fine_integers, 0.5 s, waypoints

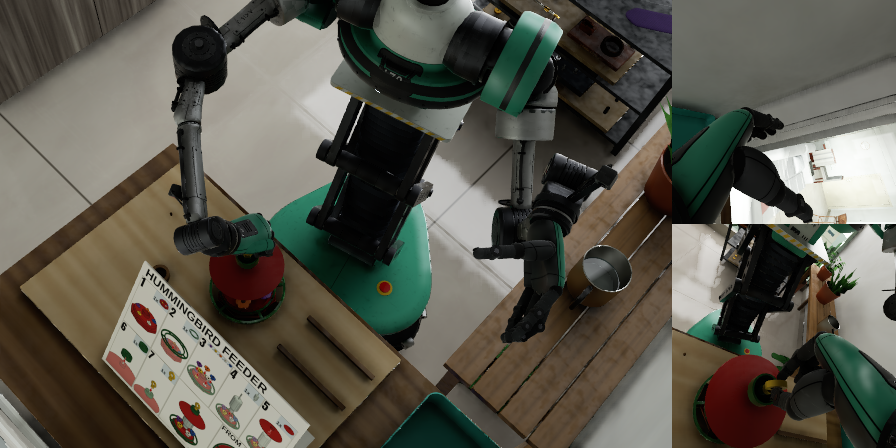R 478 -95 254, 0 -1 -100, -89 45 0, 2, tips 15 35 124, 16 59 125, 6 44 74, -10 40 66, -21 39 59. L 530 323 673, 83 -55 10, -55 -78 31, 96, tips 15 12 123, 21 -106 124, 4 -106 125, -13 -107 122, -28 -104 102. Base. Camera 1011 224 1628, -43 -13 -89, -47 88 10
47758,-9493,25415,16458,-26708,96,163,1527,3462,12360,1587,5863,12497,624,4386,7391,-961,4007,6577,-2140,3906,5924,52968,32272,67308,17412,-2365,17588,9600,1505,1197,12309,2111,-10565,12424,396,-10618,12530,-1256,-10691,12154,-2812,-10441,10220,0,0,0

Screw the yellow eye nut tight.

47833,-9630,24885,1674,-31363,173,742,1466,3057,12498,1474,6305,12591,624,4386,7491,-962,4037,6567,-2149,3940,5917,52974,32235,67317,17415,-2367,17589,9600,1503,1196,12309,2112,-10563,12425,396,-10616,12531,-1257,-10692,12153,-2812,-10439,10221,1,1,0
